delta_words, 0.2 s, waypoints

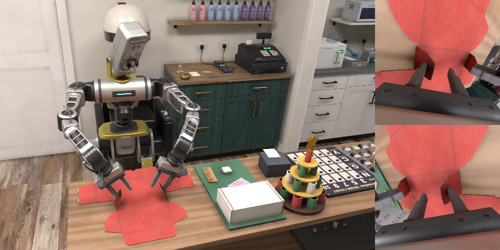R -238 839 1071, 46 87 14, -84 49 -26, 50. L -93 839 1114, -47 87 -14, -83 -49 -26, 50. Base. Camera 906, 1 44 90, 100 -3 0

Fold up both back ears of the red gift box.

R right 10 down 7 away 3 tipaway 1 tipright 5 close 1 L left 10 down 6 near 3 tipnear 2 tipleft 5 close 1 B500500500
